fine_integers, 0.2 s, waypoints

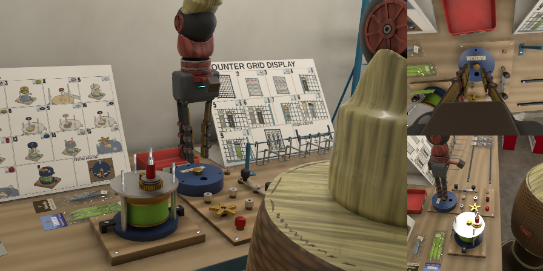R 422 -332 99, 0 -5 -100, -65 -76 4, 29. Camera 84 472 385, 36 -89 -28, -93 -38 2
42196,-33221,9943,29020,-10626,261,2881

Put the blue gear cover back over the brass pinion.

42174,-33654,8534,28940,-10621,316,2881
